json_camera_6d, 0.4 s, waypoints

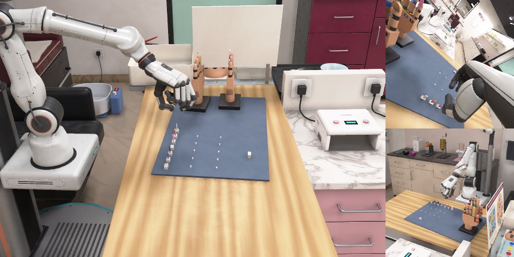R -56 -59 1507, 9 94 33, 97 -1 -23, 7, tips 24 46 154, 25 87 157, 9 62 105, -14 57 93, -30 55 84. Base. Camera 823, -2 -86 -50
{"arm": {"position": [-0.056, -0.059, 1.507], "rotation": [0.214, -0.341, 0.915, 0.973, -0.008, -0.230], "gripper": 0.007, "thumb": [0.024, 0.046, 0.154], "index": [0.025, 0.087, 0.157], "middle": [0.009, 0.062, 0.105], "ring": [-0.014, 0.057, 0.093], "little": [-0.030, 0.055, 0.084]}, "base": [0.000, 0.000, 0.000]}

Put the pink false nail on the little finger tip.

{"arm": {"position": [-0.069, 0.005, 1.497], "rotation": [0.214, -0.306, 0.928, 0.973, -0.021, -0.231], "gripper": 0.007, "thumb": [0.024, 0.046, 0.154], "index": [0.025, 0.087, 0.157], "middle": [0.009, 0.062, 0.105], "ring": [-0.014, 0.057, 0.093], "little": [-0.030, 0.055, 0.085]}, "base": [0.000, 0.000, 0.000]}
